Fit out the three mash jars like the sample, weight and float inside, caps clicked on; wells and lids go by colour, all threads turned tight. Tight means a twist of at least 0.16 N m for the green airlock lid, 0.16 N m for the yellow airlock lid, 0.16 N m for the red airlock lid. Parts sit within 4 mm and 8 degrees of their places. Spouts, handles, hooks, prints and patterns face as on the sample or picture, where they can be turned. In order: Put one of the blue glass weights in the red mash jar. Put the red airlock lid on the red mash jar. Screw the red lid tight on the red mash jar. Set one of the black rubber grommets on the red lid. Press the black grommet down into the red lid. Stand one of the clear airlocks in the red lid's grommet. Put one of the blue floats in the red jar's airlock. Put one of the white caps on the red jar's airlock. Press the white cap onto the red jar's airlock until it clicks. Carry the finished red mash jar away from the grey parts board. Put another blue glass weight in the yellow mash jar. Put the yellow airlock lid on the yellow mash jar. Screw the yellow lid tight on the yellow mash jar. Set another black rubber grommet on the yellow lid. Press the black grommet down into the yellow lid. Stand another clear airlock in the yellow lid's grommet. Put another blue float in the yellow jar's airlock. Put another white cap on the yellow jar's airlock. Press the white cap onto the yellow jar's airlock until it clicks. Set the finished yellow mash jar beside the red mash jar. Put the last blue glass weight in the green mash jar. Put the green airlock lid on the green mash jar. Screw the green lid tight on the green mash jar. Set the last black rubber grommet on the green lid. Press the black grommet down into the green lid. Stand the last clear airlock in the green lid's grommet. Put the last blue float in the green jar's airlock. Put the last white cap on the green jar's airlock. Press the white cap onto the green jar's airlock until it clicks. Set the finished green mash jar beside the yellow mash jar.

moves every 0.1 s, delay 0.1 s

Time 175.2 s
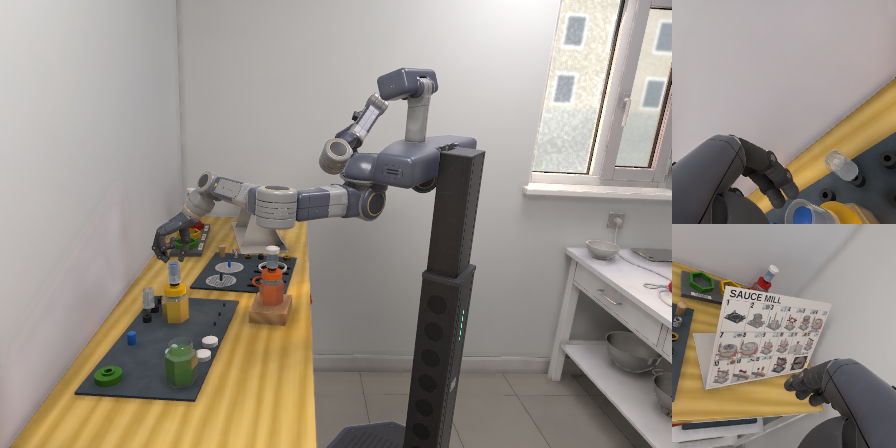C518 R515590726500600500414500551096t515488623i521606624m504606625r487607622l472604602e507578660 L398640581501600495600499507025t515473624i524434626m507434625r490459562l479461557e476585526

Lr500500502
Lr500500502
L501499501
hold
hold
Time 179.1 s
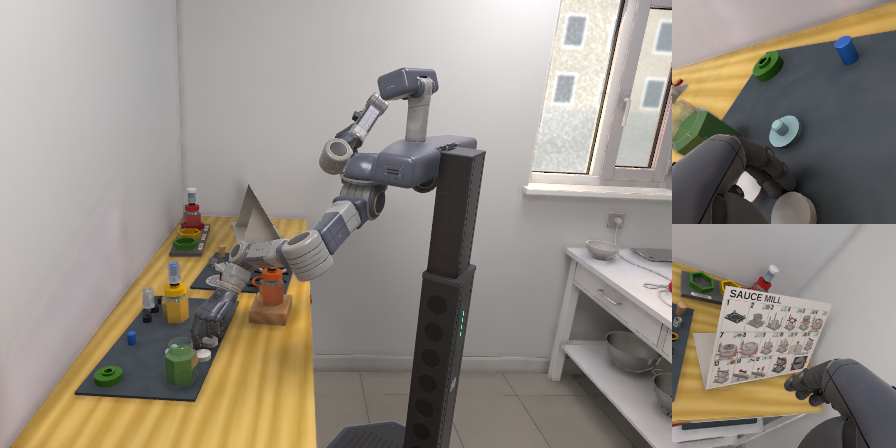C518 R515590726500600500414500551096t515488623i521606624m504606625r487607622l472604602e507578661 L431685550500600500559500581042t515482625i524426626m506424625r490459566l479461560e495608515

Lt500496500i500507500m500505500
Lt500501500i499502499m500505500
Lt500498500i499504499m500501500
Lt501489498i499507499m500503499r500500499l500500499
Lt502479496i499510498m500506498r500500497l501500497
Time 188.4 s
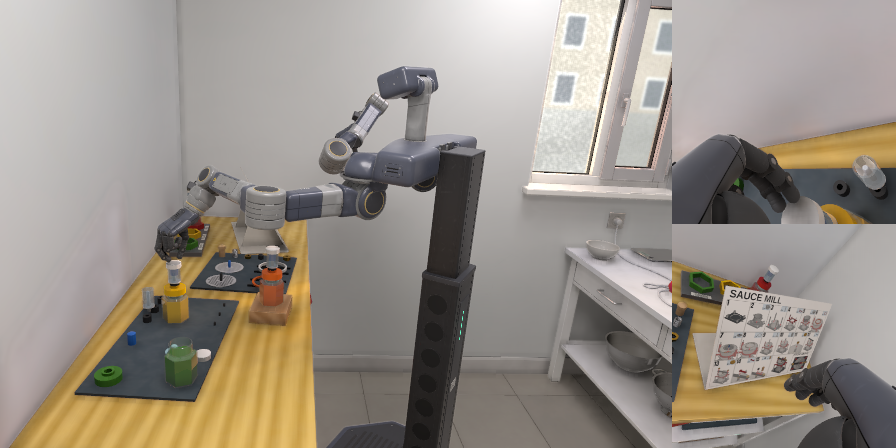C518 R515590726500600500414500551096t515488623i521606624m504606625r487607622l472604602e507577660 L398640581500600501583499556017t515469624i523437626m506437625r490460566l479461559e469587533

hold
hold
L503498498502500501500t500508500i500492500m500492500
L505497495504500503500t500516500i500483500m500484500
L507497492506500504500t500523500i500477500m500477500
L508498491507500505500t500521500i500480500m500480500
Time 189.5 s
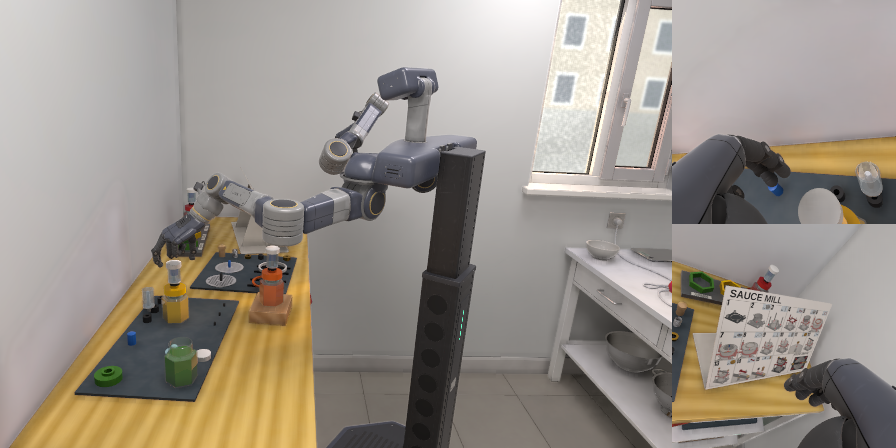C518 R515590726500600500414500551096t515488623i521606624m504606625r487607622l472604602e507578661 L402640576488598518583499556074t515498624i523409626m506409626r490460566l479461559e481592522

L505509495508500505500
L504511497507500505500
L504511497507500505500
L503511498508500505500
L503511498508499506500e516516494
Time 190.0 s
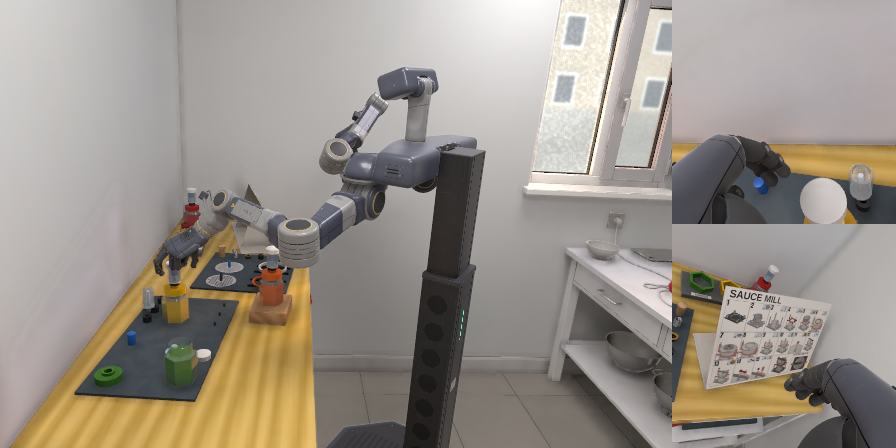C518 R515590726500600500414500551096t515488623i521606624m504606625r487607622l472604602e507578661 L403646574479593532583499556074t515498624i523409626m506409626r490460566l479461559e490602516

L504511497507499506500e516515495
L504511497507500505500e518520496
L503511498507500505500e517520498
L502510499507500505500
L502508499506500504500
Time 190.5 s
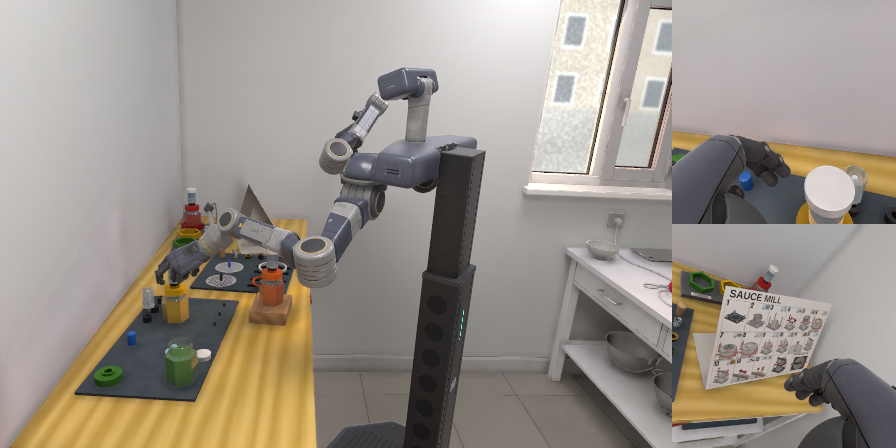C518 R515590726500600500414500551096t515488623i521606624m504606625r487607622l472604602e507578661 L404652573470585544583500556074t515498624i523409626m506409626r490460566l479461559e500611514

L502505499504500503500
L502502500
hold
hold
L500504504
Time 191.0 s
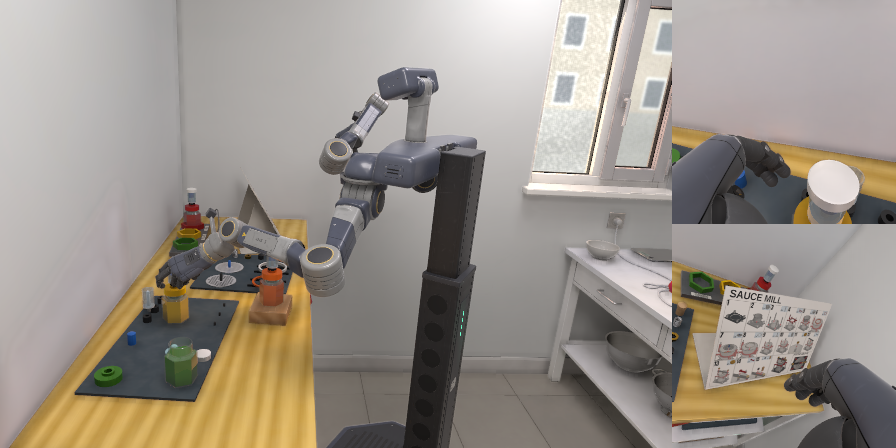C518 R515590726500600500414500551096t515488623i521606624m504606625r487607622l472604602e507578661 L404654573467581548583500556074t515498624i523409626m506409626r490460566l479461559e504616514

L498509507
L496512509
L496512509
L496512510
L495511510
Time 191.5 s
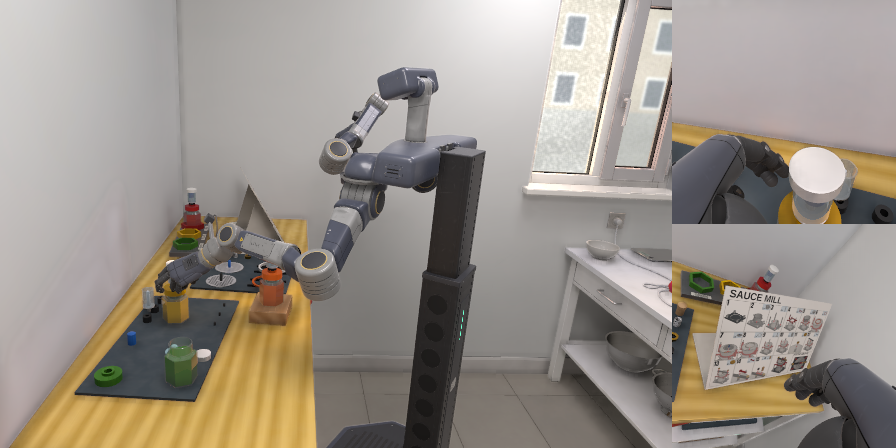C518 R515590726500600500414500551096t515488623i521606624m504606625r487607622l472604602e507578661 L401659577467582548583500556074t515498624i523409626m506409626r490460566l479461559e502620516

L496510510e490504506
L497509507e492503505
L499505504e495503504
Le498502502
hold
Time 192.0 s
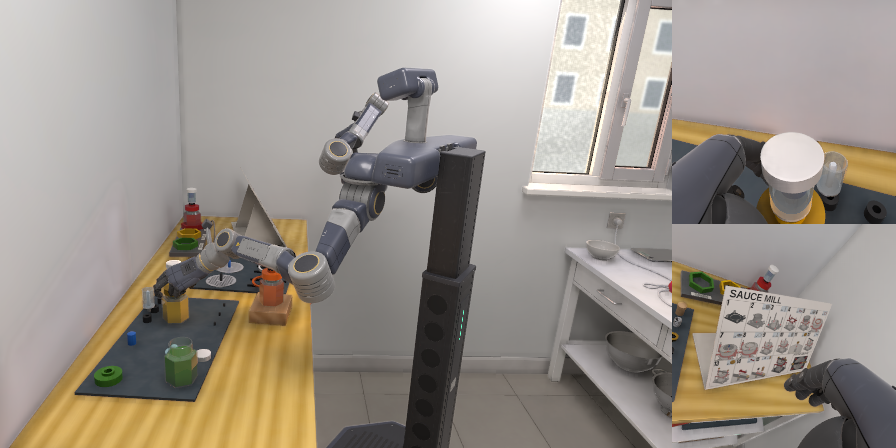C518 R515590726500600500414500551096t515488623i521606624m504606625r487607622l472604602e507578661 L399664581467582548583500556074t515498624i523409626m506409626r490460566l479461559e498623519

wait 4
L501498500
hold
hold
hold
Lt500495500i500503500m500505500
hold
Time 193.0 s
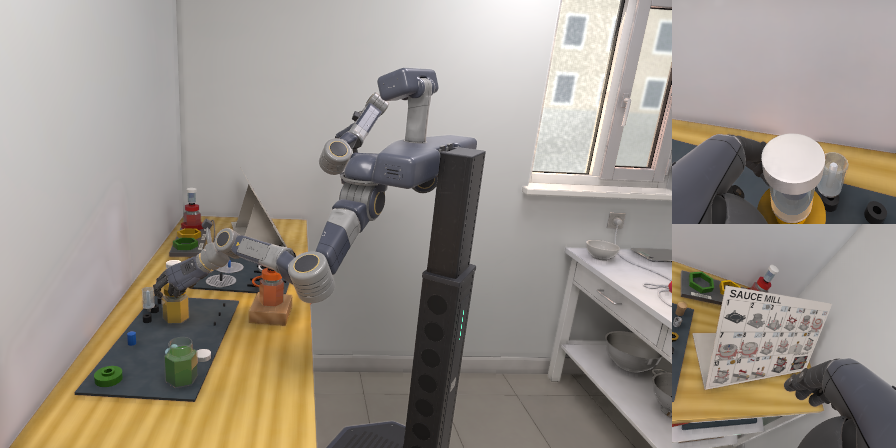C518 R515590726500600500414500551096t515488623i521606624m504606625r487607622l472604602e507578661 L399664580467582548583500556074t515498624i523409626m506409626r490460566l479461559e498623519

Lt500495500m500505500
Lt500496500i500503500m500505500
Lt500496500m500505500
Lt500496500i500503500m500505500
Lt500496500i500503500m500501500
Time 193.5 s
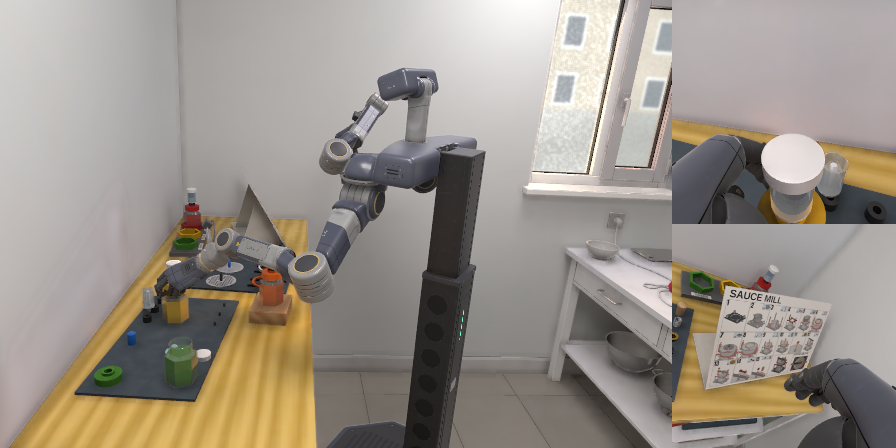C518 R515590726500600500414500551096t515488623i521606624m504606625r487607622l472604602e507578661 L399664580467582548583500556059t515490624i523414626m506418626r490460566l479461559e498623519

Lt500496500i500503500
Lt500501500i500504500
hold
Lt500499500i500499500
Lt500487499i500505499m500507498r500500499l500500499
Lt501475496i499511498m500512497r500500497l500500497
Lt502468493i499515498m500516496l501500497
L500494500r500500497
L498486500500499500500t502468493i499517498m499518496r500500497l501499498
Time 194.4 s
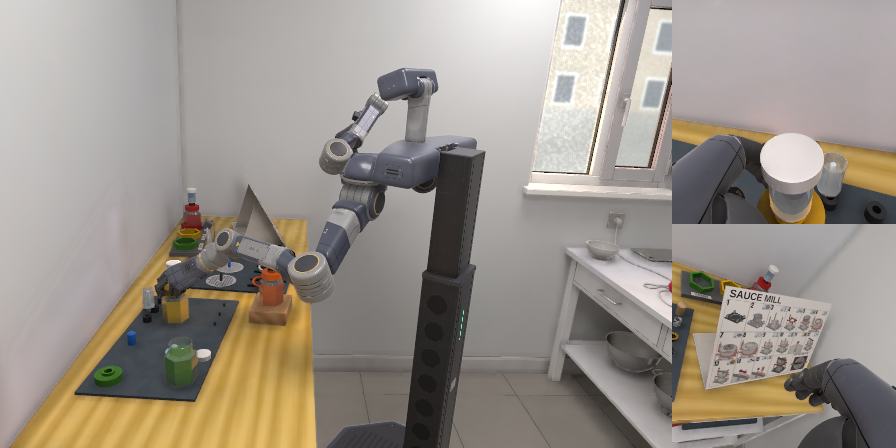C518 R515590726500600500414500551096t515488623i521606624m504606625r487607622l472604602e507578661 L399664580467582548583500556053t515486624i524419625m506419625r490460563l479461557e498623519

L492475499500497500500l501499498
L485466498500494501500r500500497l500500498
L479459496500491501500t504467492i498515498l500500498e475479506
L477456496500490500500r500499497l500500498e472476508
L476457496500491501500e472475510
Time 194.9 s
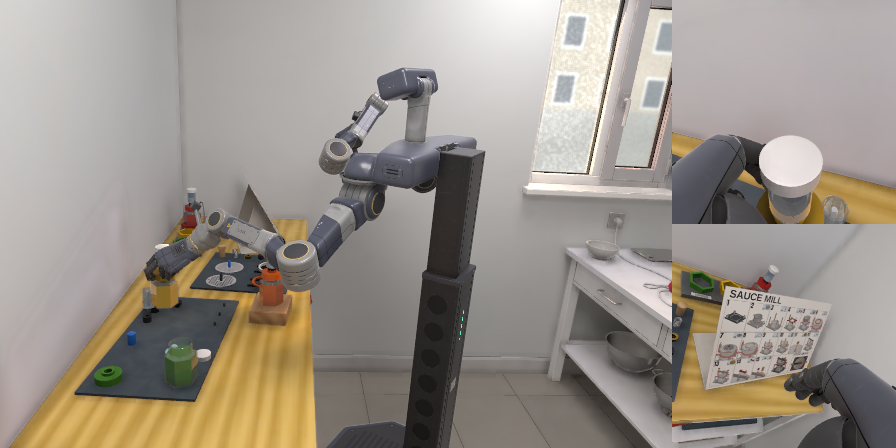C518 R515590726500600500414500551096t515488623i521606624m504606625r487607622l472604602e507578661 L391649579463582544576500565053t514487624i523420625m505419625r490460559l479460553e490617521

L477461497500492501500l500499498e475477511
L481467497500493501500e479481511
L487477498500495500500r499499499e485486509
L493486498500497500500
L498492499500498501500
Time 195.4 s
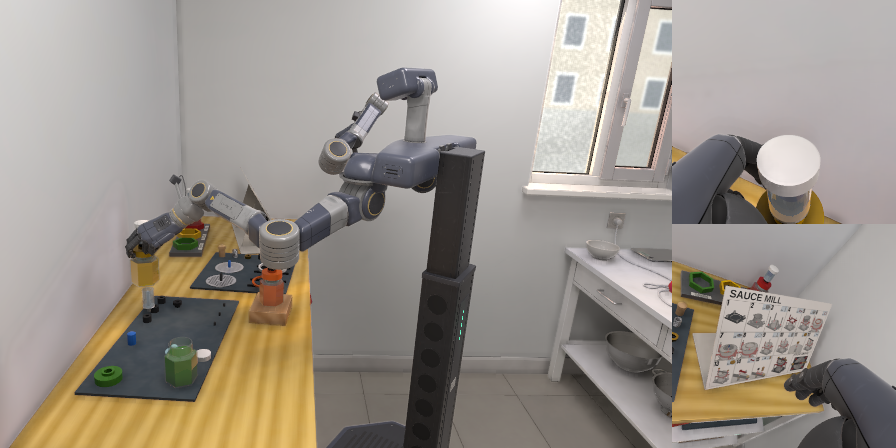C518 R515590726500600500414500551096t515488623i521606624m504606625r487607622l472604602e507578661 L379633577458582539567500574053t514487624i523419626m505419625r490459557l478459551e479606525

Lt504468492r500498499l500499500
hold
hold
hold
L503497501
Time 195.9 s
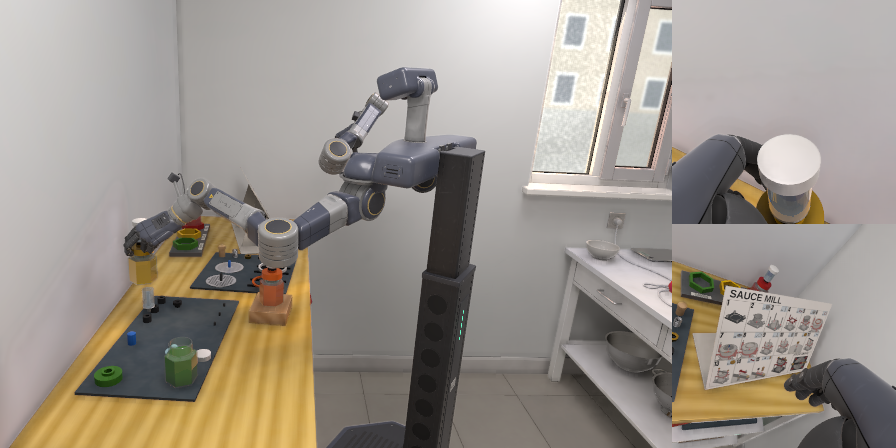C518 R515590725500600500414500551096t515488623i521606624m504606625r487607622l472604602e507578661 L379633577457581539566500575053t515487624i523419626m505419625r490457556l478458551e478605526

hold
hold
hold
L503498500
B501499499
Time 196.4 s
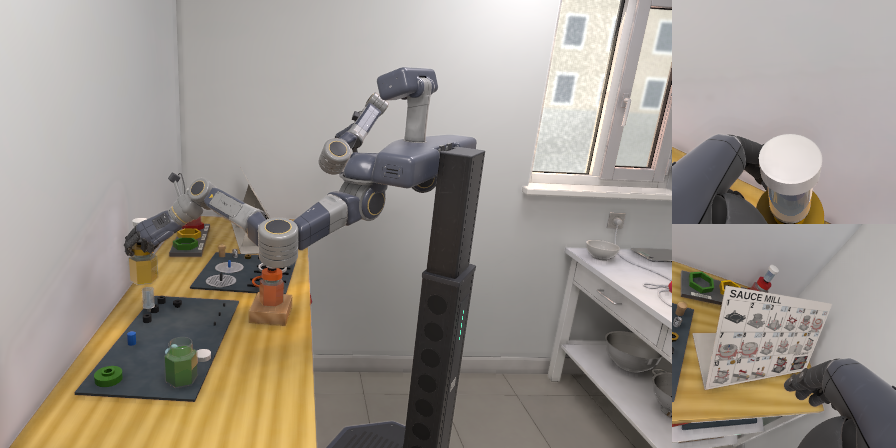C518 R515590726500600500414500551096t515488623i521606624m504606625r487607622l472604602e507578661 L379633577457581539566500575053t515486624i523419626m505419625r490457556l478458551e478605526

B502498496
B503496494
B504495492
B505494491
B506494490
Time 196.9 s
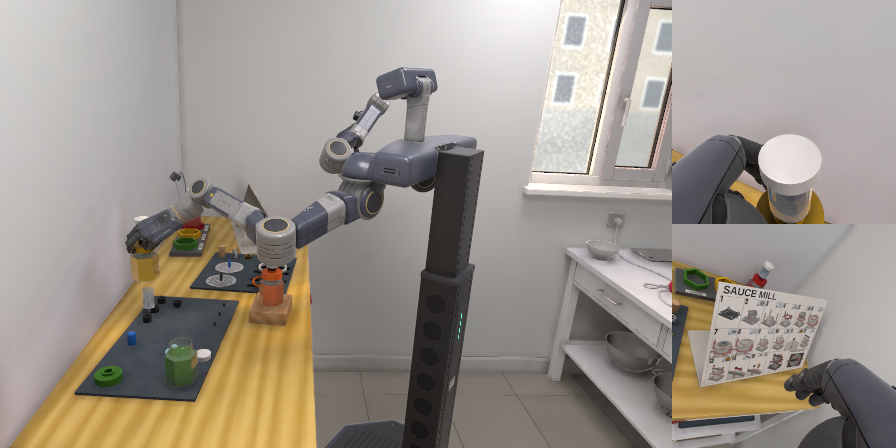C518 R517590729500600500415500552096t515488623i521606624m504606625r487607622l472604602e508578664 L378633583457581539568500573053t515486624i523419626m505419625r490457556l478458551e476606529

B507493489
B507493488
B506493488
B506493488
B507492488
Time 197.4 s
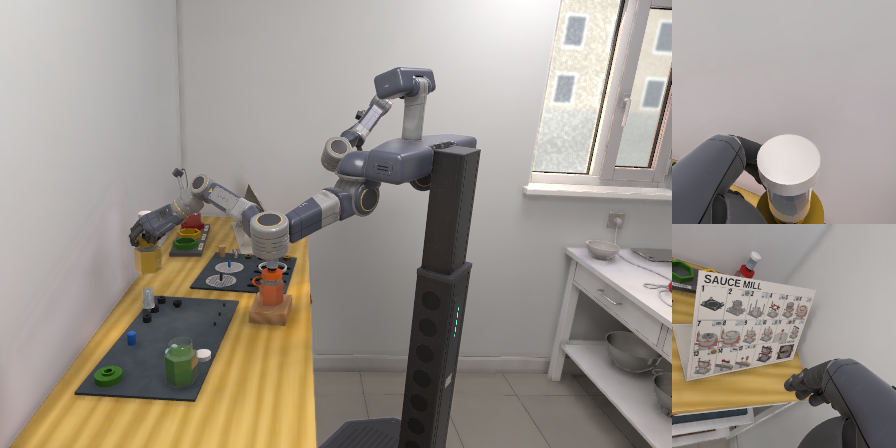C518 R520590736500600500417500556096t515488623i521606624m504606625r487607622l472604602e509578671 L376633596459581541571500570053t515486624i523419626m505419625r490457556l478458551e472606538

B506493489
B505494490
B505495491
B504496493
B503497495
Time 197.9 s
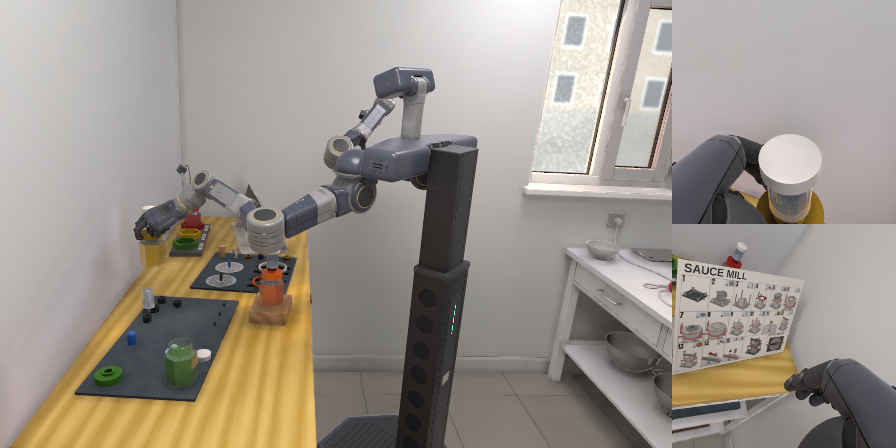C518 R524590742500600500419500559096t515488623i521606624m504606625r487607622l472604602e510578678 L374633608461581543574500568053t515486624i523419626m505419625r490457556l478458551e468606547

hold
hold
B501499499
B502498497
B503497495
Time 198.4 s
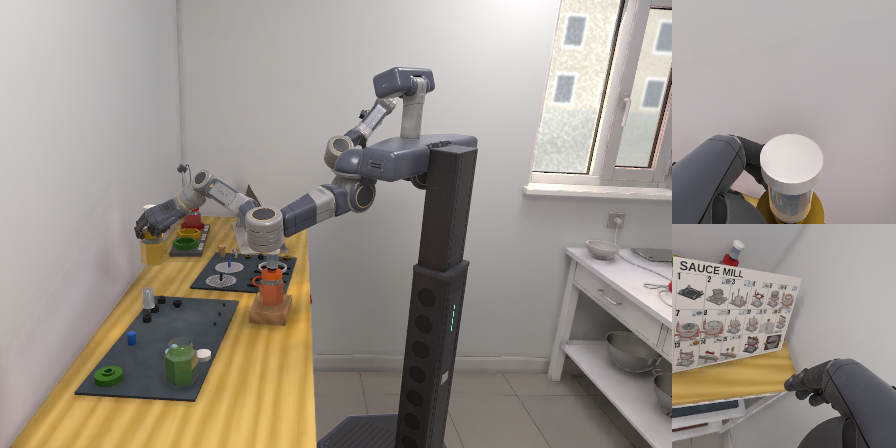C518 R525590744500600500420500560096t515488623i521606624m504606625r487607622l472604602e511578680 L374633611461581543574500567053t515486624i523419626m505419625r490457556l478458551e467606549

B503496493
B504495491
B505494490
B506493490
B507493489
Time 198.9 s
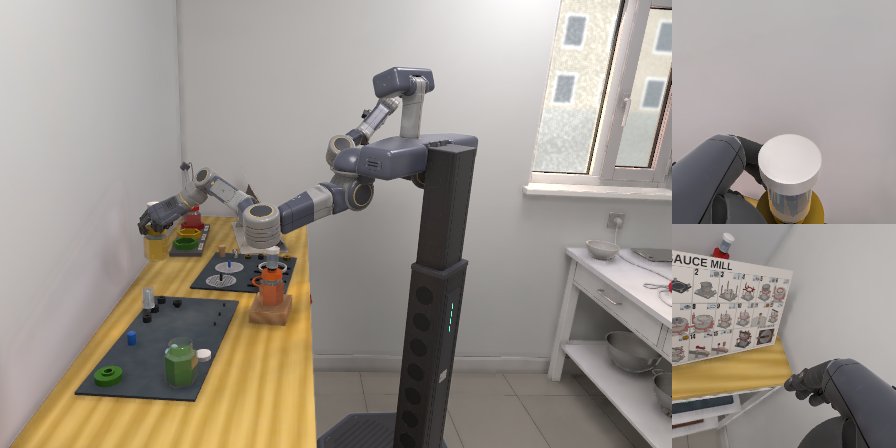C518 R529590749500600500422500562096t515488623i521606624m504606625r487607622l472604602e512578685 L373633621462581544576500565053t515486624i523419626m505419625r490457556l478458551e464606555

L502497500 B507493488
B507492487
B507492488
B507493488
B506493489
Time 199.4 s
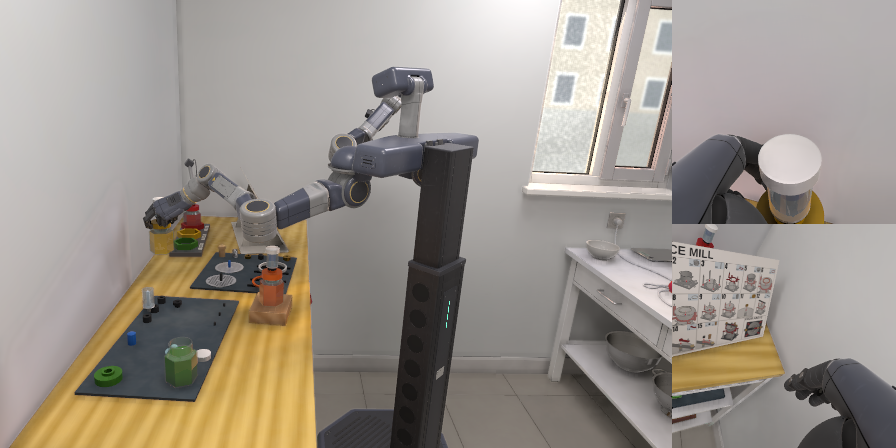C518 R534590756500600500425500566096t515488623i521606624m504606625r487607622l472604602e514578693 L373633635465581546579500561053t515486624i523419626m505419625r490457556l478458551e461606566

B505493489
B505494491
B505495492
B504496493
B502497495
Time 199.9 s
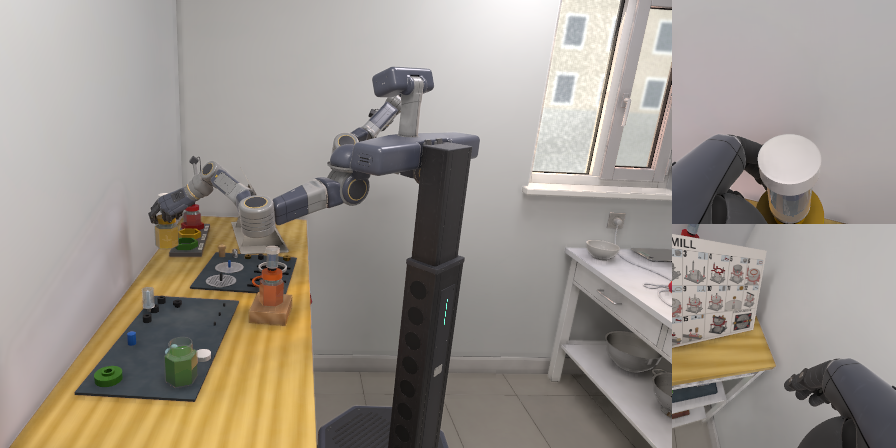C518 R538590762500600500427500568096t515488623i521606624m504606625r487607622l472604602e516578700 L373633646466581547581500558053t515486624i523419626m505419625r490457556l478458551e458606574

B501499497
B501499499
B502499498
B503497495
B505495491
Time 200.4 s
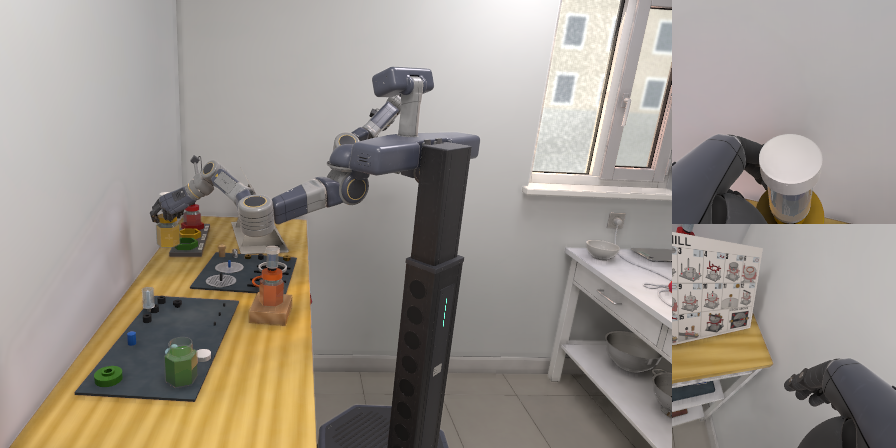C518 R539590763500600500428500569096t515488623i521606624m504606625r487607622l472604602e517578701 L373633649467581548582500557053t515486624i523419626m505419625r490457556l478458551e457606577

B505493490
B505494491
B504496494
B502498497
B500499499
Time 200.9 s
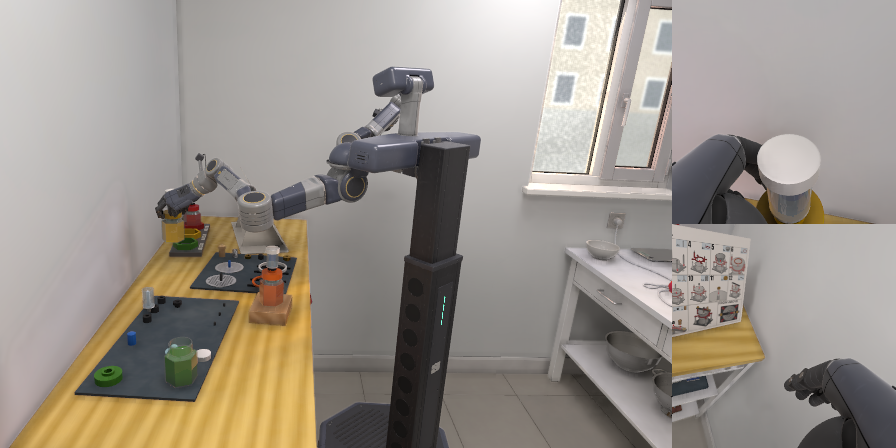C518 R543590768500600500430500571096t515488623i521606624m504606625r487607622l472604602e519578707 L373633660468582548584500555053t515486624i523419626m505419625r490457556l478458551e455606584

B501500498
B503499495
B505497493
B506496492
B506495491
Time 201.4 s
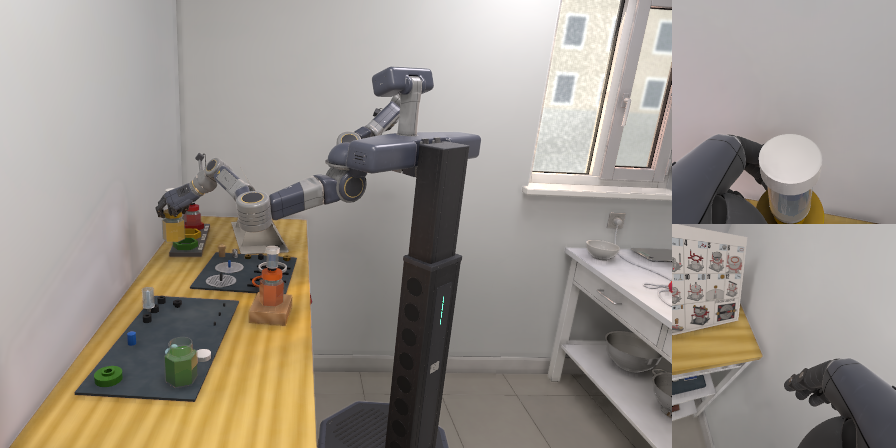C518 R545590769500600500431500572096t515488623i521606624m504606625r487607622l472604602e519578709 L373633664469581549585500553053t515486624i523419626m505419625r490457556l478458551e454606587

B507495489
B508495488
B508495488
B508494488
B509494488
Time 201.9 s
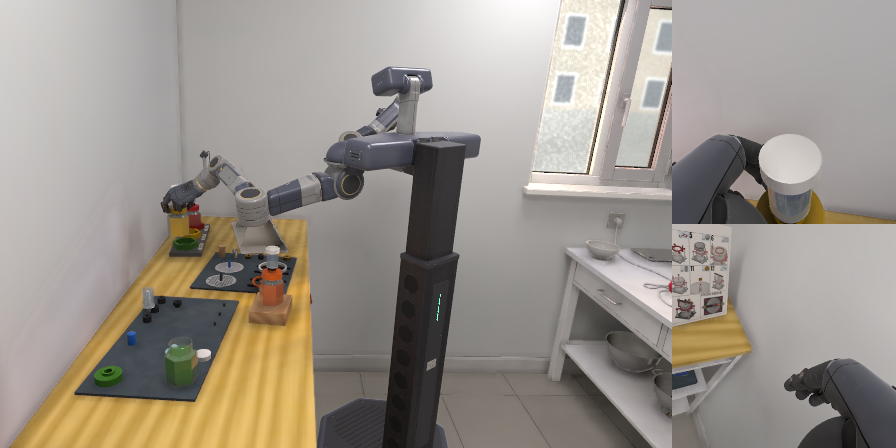C518 R549590775500600500434500575096t515488623i521606624m504606625r487607622l472604602e521578716 L373633677471581550587500550053t515486624i523419626m505419625r490457556l478458551e451606597

B509494488
B508494488
B507495489
B506496490
B505496491
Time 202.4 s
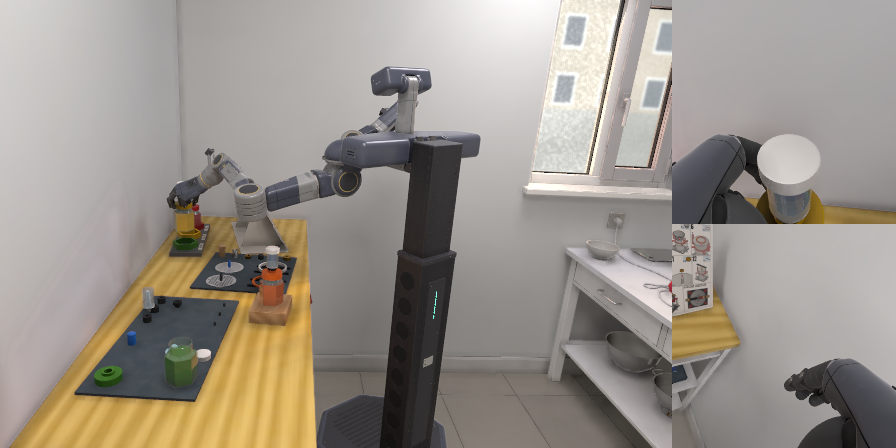C518 R554590782500600500438500578096t515488623i521606624m504606625r487607622l472604602e524578723 L374633692473581551589500546053t515486624i523419626m505419625r490457556l478458551e448606607

B505497493
B504498495
B502498497
hold
B501500499
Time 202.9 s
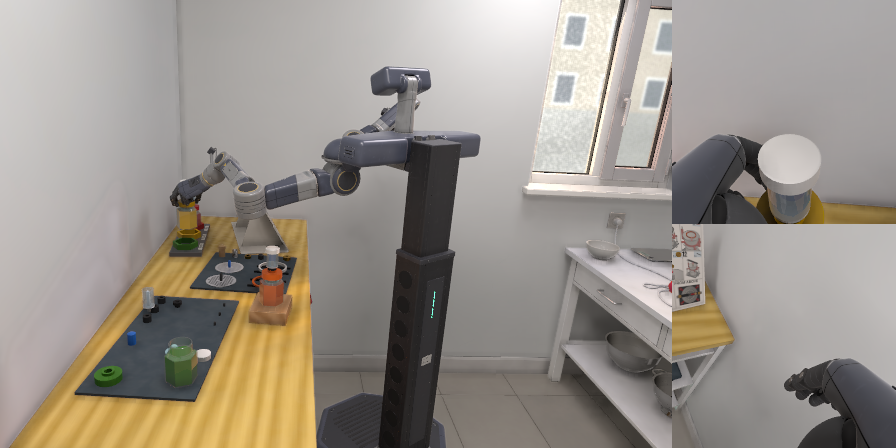C518 R556590784500600500439500579096t515488623i521606624m504606625r487607622l472604602e525578727 L374633698474582552590500544053t515486624i523419626m505419625r490457556l478458551e447606613

B502499497
B503498495
B504497494
B506496492
B507495490
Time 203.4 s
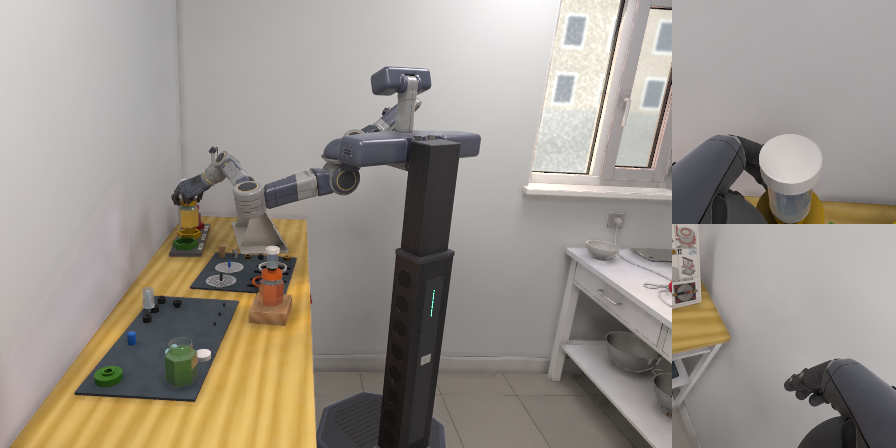C518 R558590786500600500440500580096t515488623i521606624m504606625r487607622l472604602e526578729 L375633702475581553590500543053t515486624i523419626m505419625r490457556l478458551e446606616

B507495489
B507495489
B508495488
Li498517497m501517496 B509494488
B509494488
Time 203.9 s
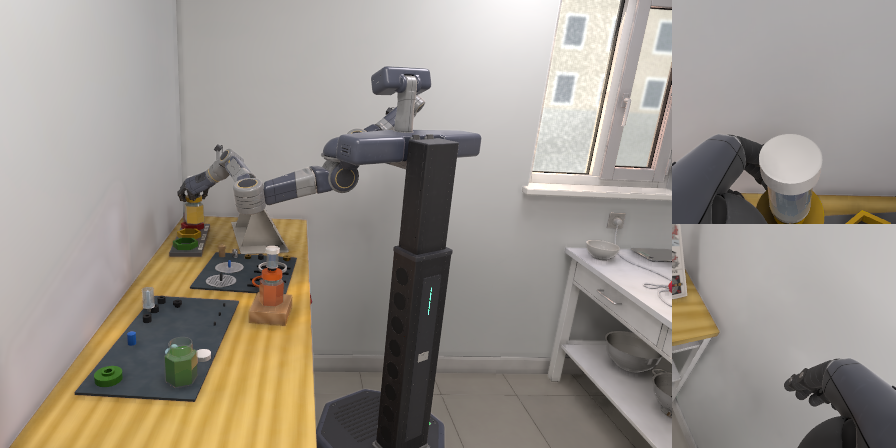C518 R563590791500600500444500583096t515488623i521606624m504606625r487607622l472604602e528578735 L377633715477581554592500539053t515486624i523419626m505419625r490457556l478458551e444606626

B508494488
B507495488
B507495489
B506496491
B505497493
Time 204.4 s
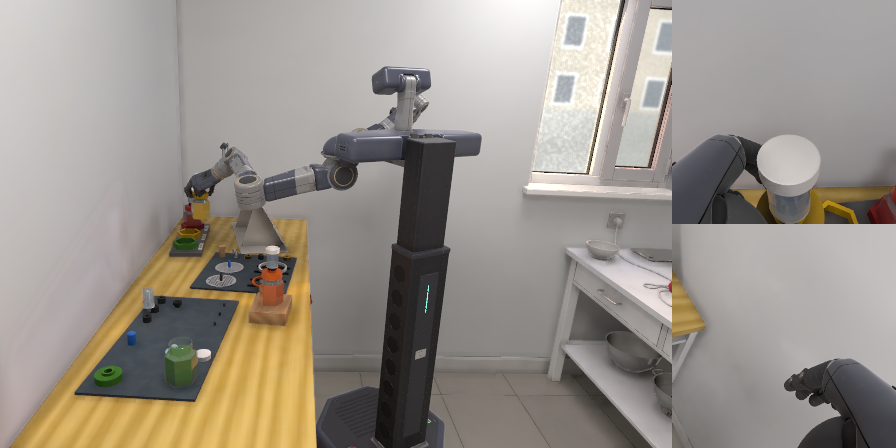C518 R569590796500600500448500585096t515488623i521606624m504606625r487607622l472604602e532578742 L379633729480581554594500535053t515487624i522419625m506419625r490457556l478458551e443606637

B504497494
B503498496
hold
B501499498
B503498495
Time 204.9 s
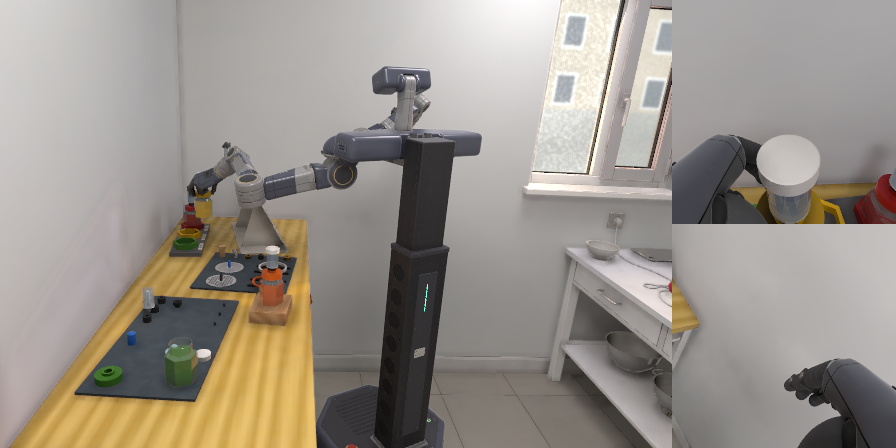C518 R571590798500600500449500586096t515488623i521606624m504606625r487607622l472604602e533578745 L380633734481581555594500533053t515487624i522419625m506419625r490457556l478458551e442606641

B505497492
B506496492
B505496494
B502498497
hold
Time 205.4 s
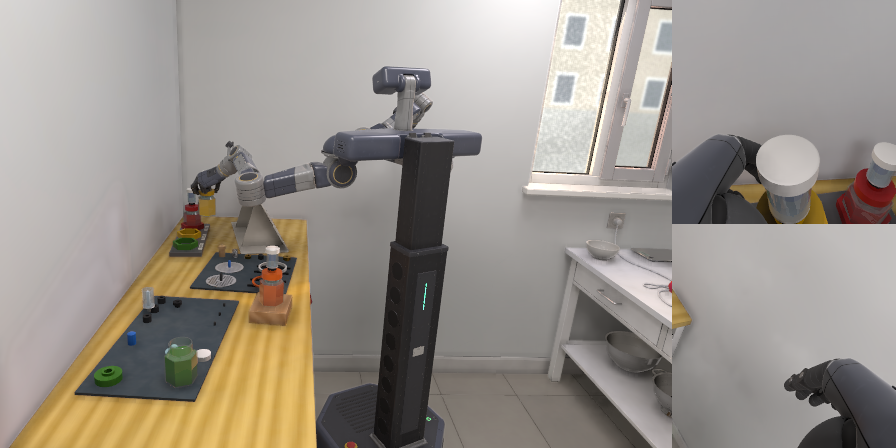C518 R574590802500600500451500587096t515488623i521606624m504606625r487607622l472604602e535578749 L382633742482582555595500531053t515487624i522419625m506419625r490457556l478458551e441606647

hold
hold
hold
hold
hold
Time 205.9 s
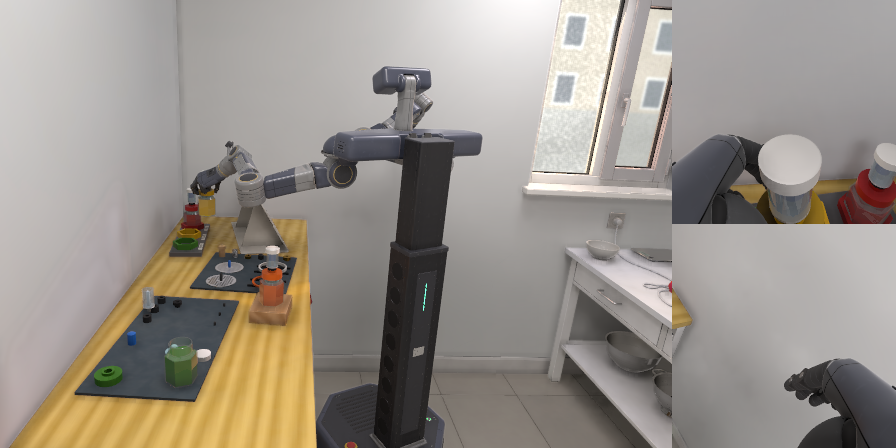C518 R574590800500600500451500587096t515488623i521606624m504606625r487607622l472604602e535578749 L382633741482581555595500531053t515487624i522419625m506419625r490457556l478458551e442606647

hold
hold
hold
hold
hold
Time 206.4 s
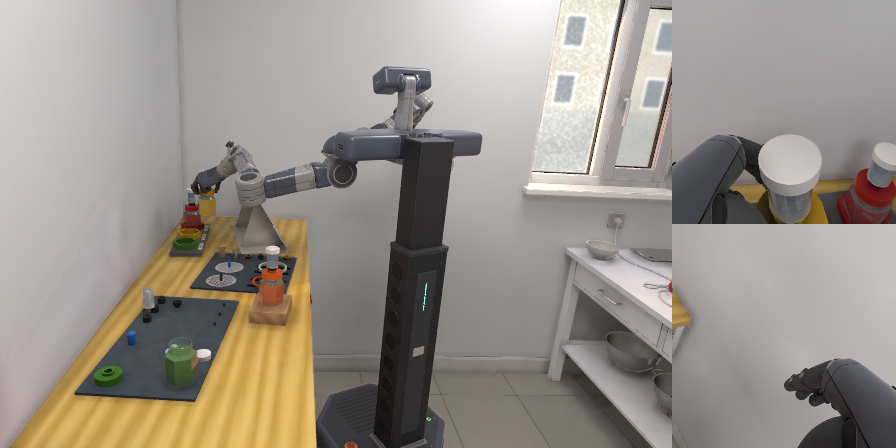C518 R574590801500600500451500587096t515488623i521606624m504606625r487607622l472604602e535578749 L382633741482581555595500531053t515487624i522419625m506419625r490457556l478458551e442606647

L496503502500498500500
L488510504500495500500
L480518507500492500500
L473523510500490501500
L471525511500489501500e496507533
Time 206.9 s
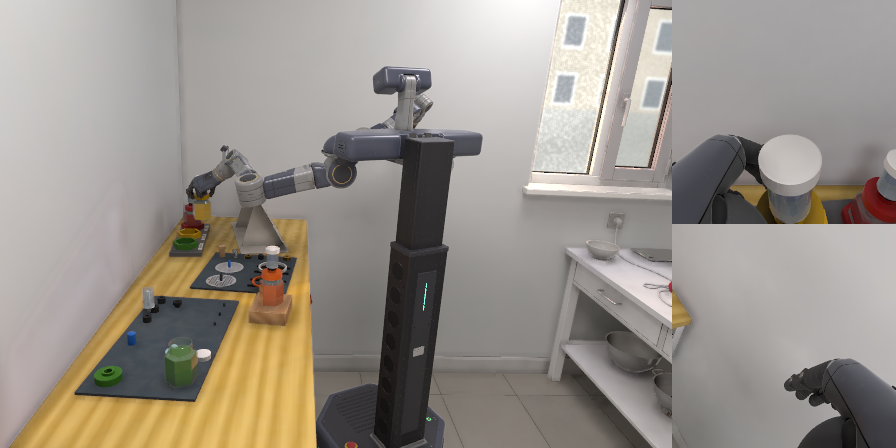C518 R574590801500600500451500587096t515488623i521606624m504606625r487607622l472604602e535578749 L374640743478582553592500539053t515487624i522420625m506419625r490457556l478458551e441608652

L473524509500489501500e497504533
L479517506500492501500e498503527
L487510504500494501500t503467492i499516498e500502519
L495503502e500501512
Le500500506
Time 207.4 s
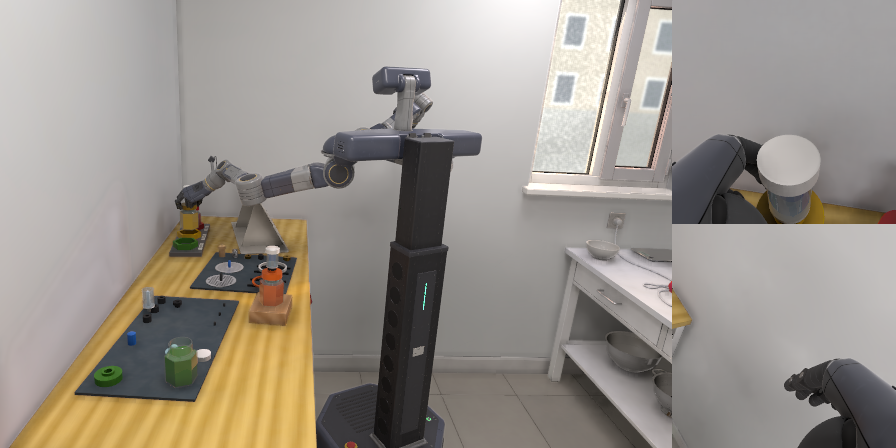C518 R574590801500600500451500587096t515488623i521606624m504606625r487607622l472604602e535578749 L362651747469582549585500553053t515487624i523419625m506419625r490457556l478458551e439610667

L502497498
hold
hold
L501501500
L501505501500499499500
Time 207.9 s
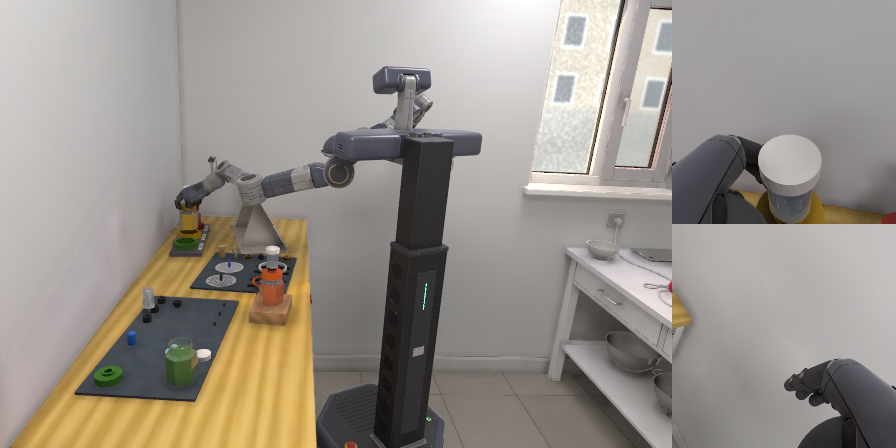C518 R574590801500600500451500587096t515488623i521606624m504606625r487607622l472604602e535578749 L361651747469581549585501553053t514487624i523419626m506419625r490457556l478458551e439611667

L502507501
L503505500
L502505499
L502505499
hold
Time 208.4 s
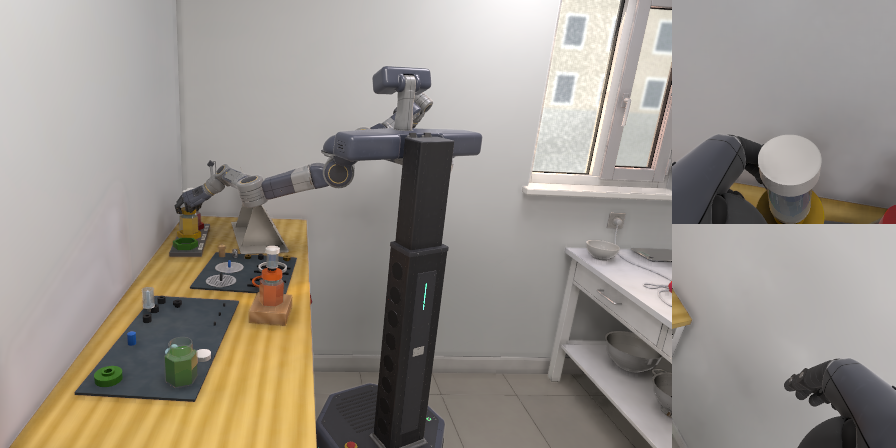C518 R574590801500600500451500587096t515488623i521606624m504606625r487607622l472604602e535578749 L361656748469582549584500554053t514487624i523419626m506419625r490457556l478458551e440613669

hold
L502497499
hold
hold
hold
L502496499
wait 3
L502501499
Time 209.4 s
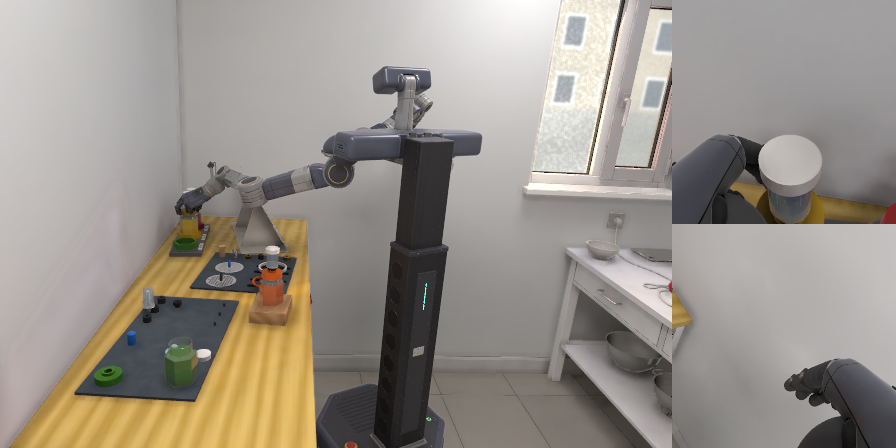C518 R574590801500600500451500587096t515488623i521606624m504606625r487607622l472604602e535578749 L361657748469582549584500554053t514487624i523419626m506419625r490457556l478458551e440613669

L502505499500501500500
L502506499500503500500t505467492
L502504499500506500500e500500496
L501502499500511500500e500499491
L501499499500516500500
